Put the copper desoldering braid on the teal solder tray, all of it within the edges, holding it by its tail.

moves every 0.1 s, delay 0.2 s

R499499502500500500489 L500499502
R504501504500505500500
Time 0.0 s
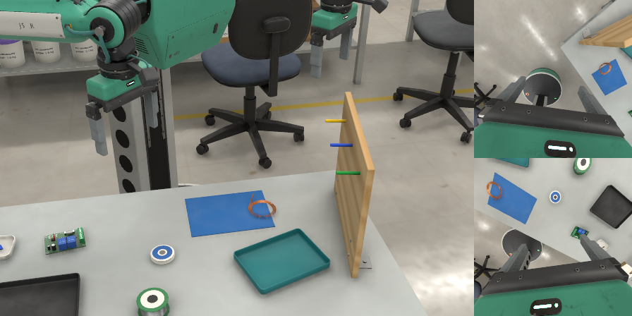C534 R450633468499600500438499421110e362584498 L550629535500600499437499422110e582589622

R511505506500512500489
R520510509500517500500
R526513512500519500488
R531515514500519500500
R534516514500519499489
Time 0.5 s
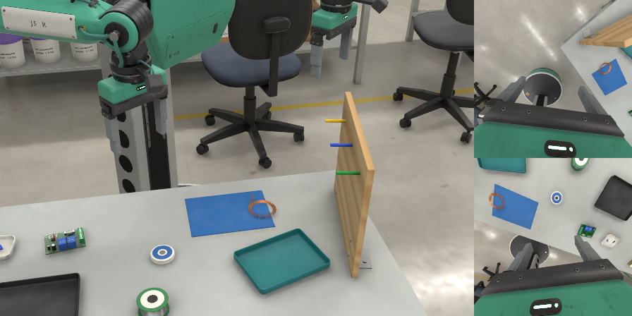C534 R456636471499600500425499434078e366579497 L550629535500600499437499422110e582589622

R535518515500519499500
R535517515500518499489
R535518515500519499500
R535518515500519499489
R535519515500519499500
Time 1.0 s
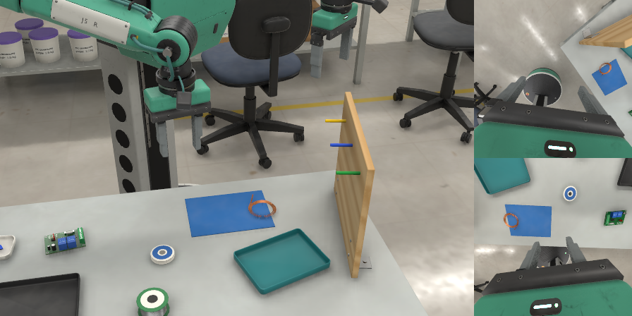C534 R474646478499600500407499463054e385563494 L550629535500600499437499422110e582589622

R534519514500519499488
R532521514500518499500
R532523514500519499489e545500494
R531525512499519499500e539512490
R529527511499519499500e535519488
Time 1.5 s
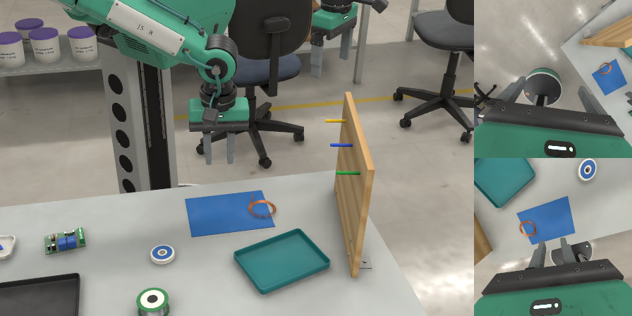C534 R492657485499600500400499496021e409556491 L550629535500600499437499422110e582589622

R523526510500519499500
R518523508500519499500e529512495
R513519507500516499500e520514494
R509515504500512499500e513514494
R504508502500508499500e507510496
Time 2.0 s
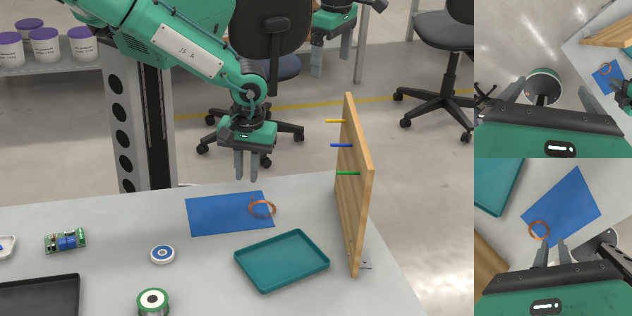C534 R505671490499600500405499531020e428562488 L550629535500600499437499422110e582589622

R501503502e504506498
Re502503499
R500498501
hold
hold
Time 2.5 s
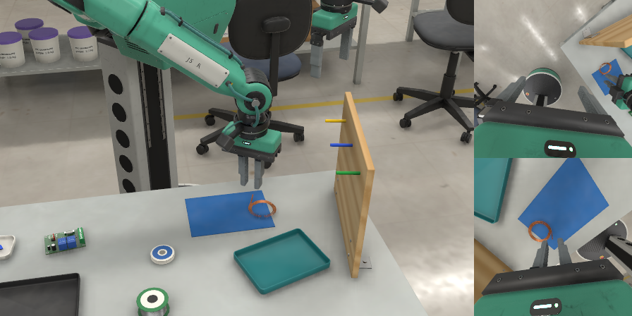C534 R506675490500600500408500540020e431566486 L550629535500600499437499422110e582589622

hold
R500498502
hold
R499498502
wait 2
R500508501500497500500
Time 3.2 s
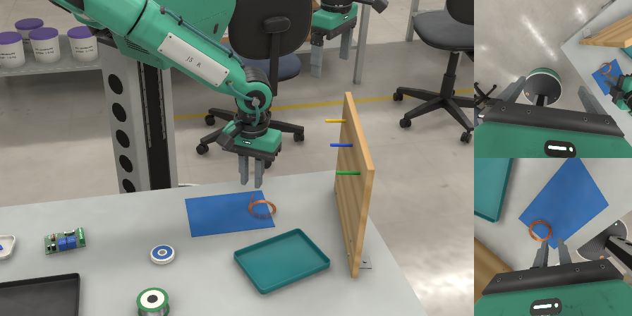C534 R507674490500600500408500539020e430565486 L550629535500600499437499422110e582589622

R501517500499495500500
R501520500499494501500
R500518501500494501500
R500513501500496500500
R499508501
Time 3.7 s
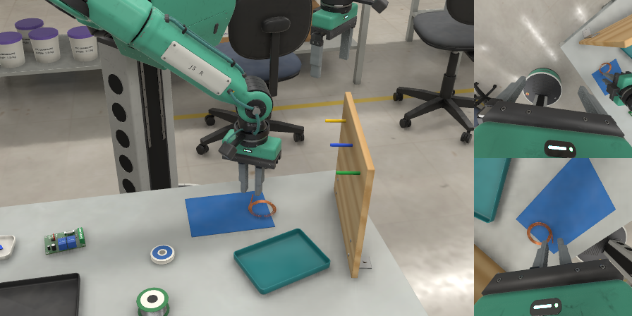C534 R507680490500600500406500534020e433568485 L550629535500600499437499422110e582589622

hold
hold
hold
R500499501500500500480
hold
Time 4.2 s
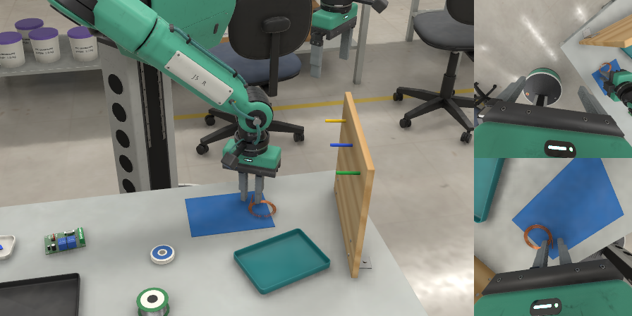C534 R507684490500600500405500531020e435570484 L550629535500600499437499422110e582589622

hold
hold
hold
hold
R501489500
R503477499
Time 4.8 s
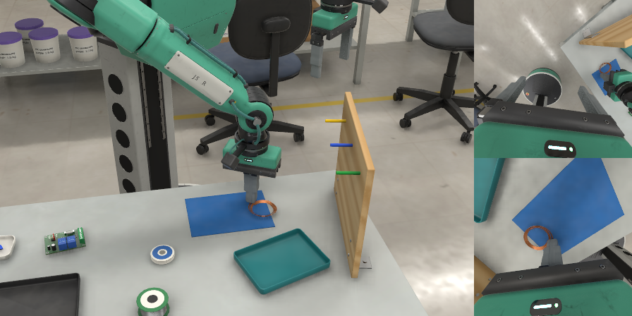C534 R507684490500600500405500530000e435570484 L550629535500600499437499422110e582589622

R506466496
R508460493
R508455493
R506453495
R503454497
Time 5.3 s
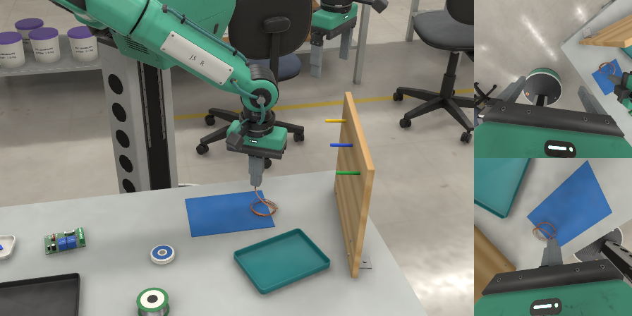C534 R509670487500600500405500530000e431566486 L550629535500600499437499422110e582589622

R501460500
R500470501
R500478501
R500488501
R500495501
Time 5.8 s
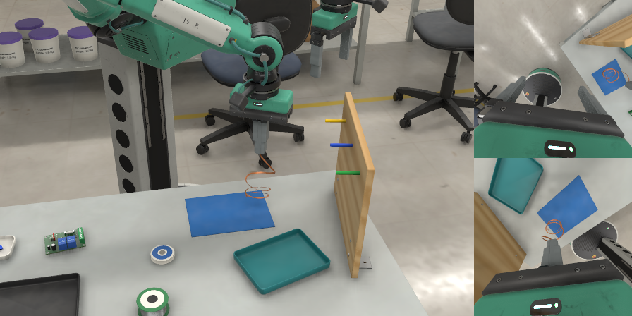C534 R511650486500600500405500530000e425558490 L550629535500600499437499422110e582589622

hold
hold
hold
hold
hold
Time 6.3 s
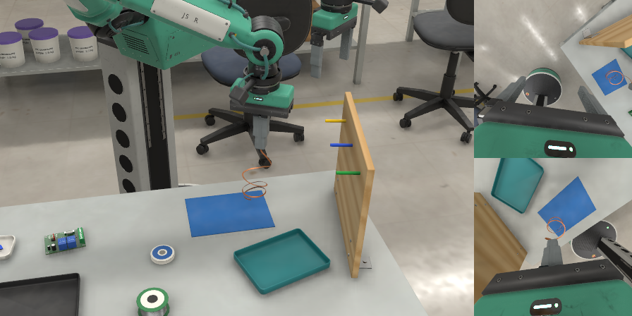C534 R511648486500600500405500531000e425557490 L550629535500600499437499422110e582589622

R500499502
hold
hold
R499499502
hold
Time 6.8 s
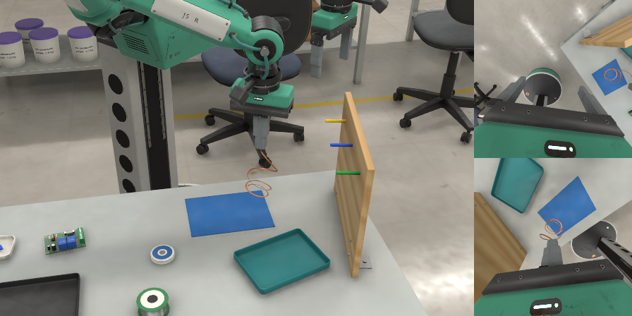C534 R511648486500600500405500531000e425557490 L550629535500600499437499422110e582589622

hold
hold
hold
hold
hold
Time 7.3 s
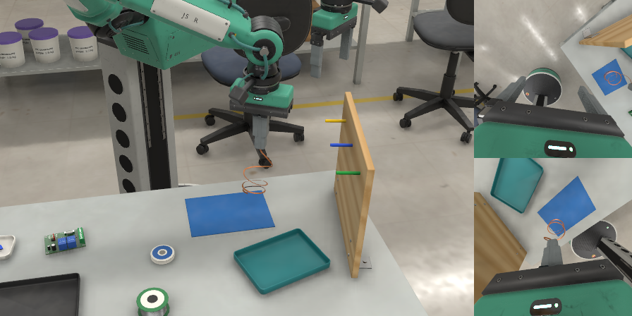C534 R510648486500600500405500531000e425557490 L550629535500600499437499422110e582589622

hold
hold
hold
hold
hold
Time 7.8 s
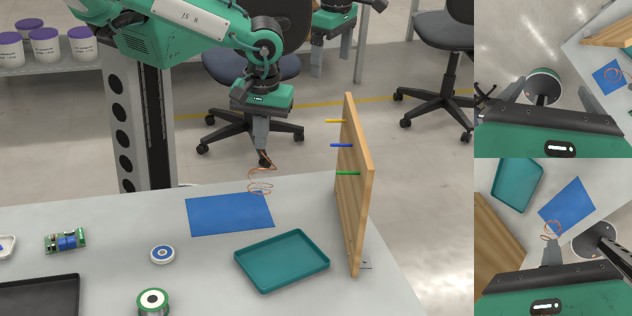C534 R510648486500600500405500531000e425557490 L550629535500600499437499422110e582589622

hold
hold
hold
hold
hold
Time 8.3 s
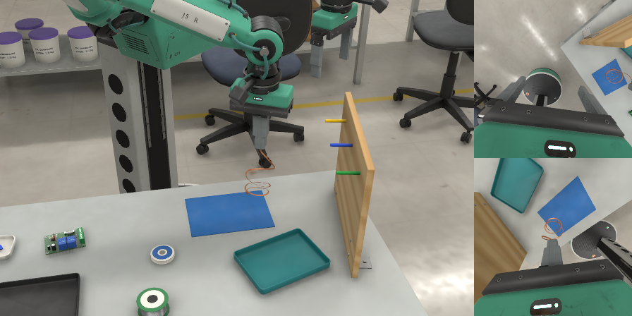C534 R510648486500600500405500531000e425557490 L550629535500600499437499422110e582589622

R501499492
R503499482499500499500
R504499472
R505499465
R507499460
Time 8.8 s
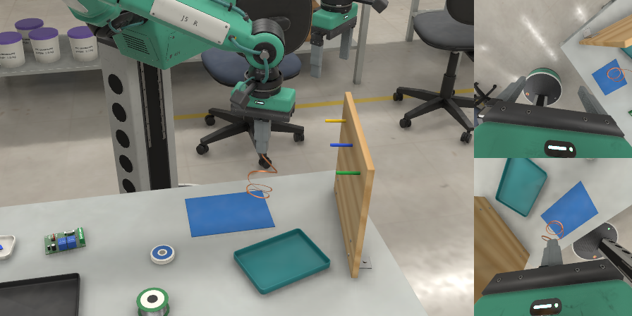C534 R512648479500600500405501530000e425559489 L550629535500600499437499422110e582589622

R507500457
R507501455
R507502455
R506503460
R505504467
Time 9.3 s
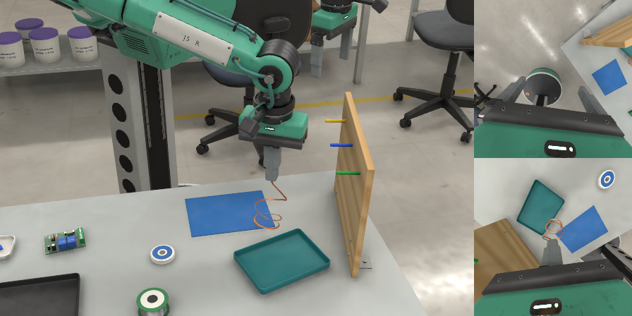C534 R516649455500600500405500530000e432566486 L550629535500600499437499422110e582589622

R504504476
R502504484
R501502493
R500499499
hold
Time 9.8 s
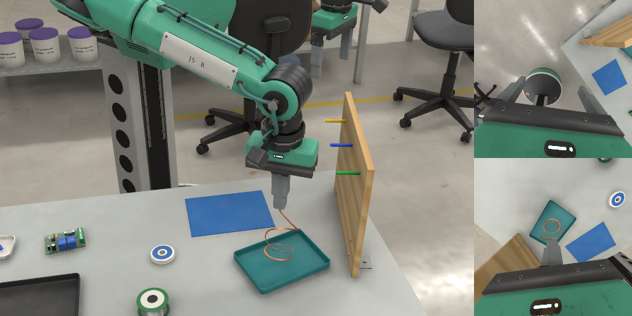C534 R518651443500600500405500530000e437571485 L550629535500600499437499422110e582589622

R499498501499500500500
hold
R500499502
hold
hold
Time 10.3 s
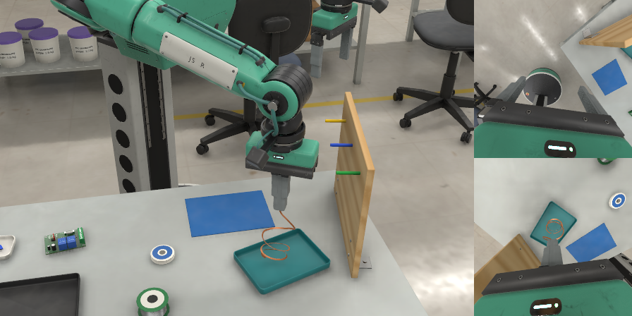C534 R518651443501600499405501530000e437571485 L550629535500600499437499422110e582589622

R500509502
R500520503
R498532505
R496537506
R493540508
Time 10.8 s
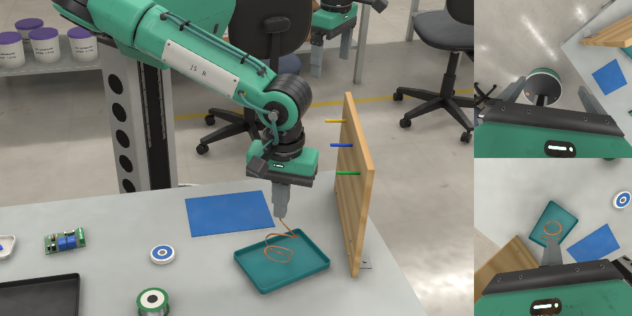C534 R518657444501600499405501530000e438573484 L550629535500600499437499422110e582589622

R493538508500500500500
R494533507
R496527505
R497519504e511505500
R498512503e513500502
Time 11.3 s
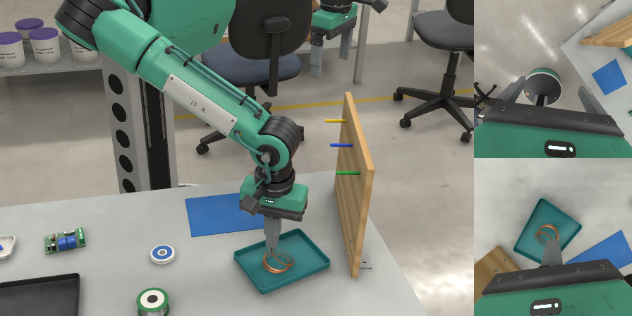C534 R515677446500600500405500530000e439580482 L550629535500600499437499422110e582589622

hold
hold
R500498501
hold
hold
hold
